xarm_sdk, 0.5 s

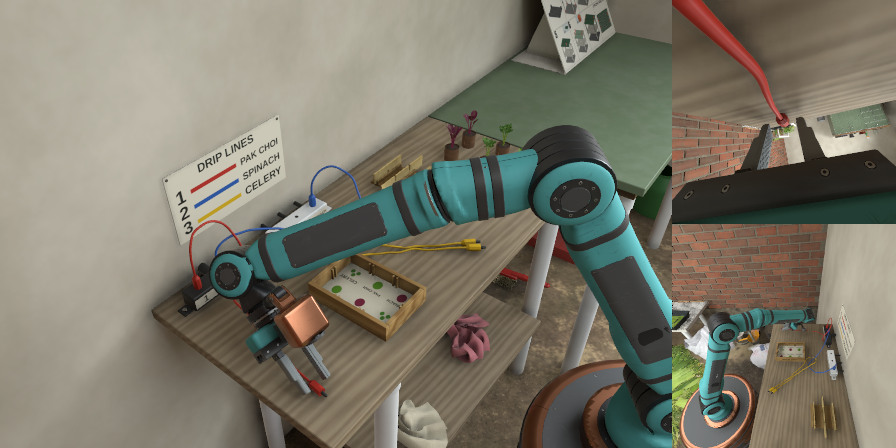R 402 610 24, -80 -9 -60, 11 -99 0, 34. Camera -143 924 863, 64 -45 -63, -60 -80 -4
arm.set_servo_cartesian([402.4, 609.7, 24.0, -179.9, 53.4, 6.4])
arm.set_gripper_position(265)

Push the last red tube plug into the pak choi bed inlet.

arm.set_servo_cartesian([401.7, 610.1, 17.0, -180.1, 55.1, 6.2])
arm.set_gripper_position(3)
